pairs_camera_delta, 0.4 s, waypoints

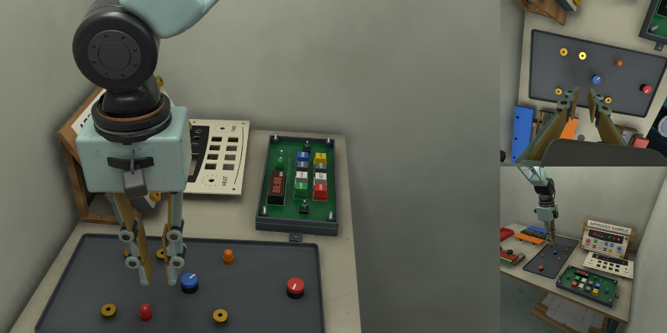R -133 145 714, 2 82 57, 100 -1 -2, 26. Base. Camera 604, 0 -83 -56

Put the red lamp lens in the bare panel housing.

position x=-24 y=+30 z=-8 rotation rx=-0.4 ry=+4.6 rz=+4.4
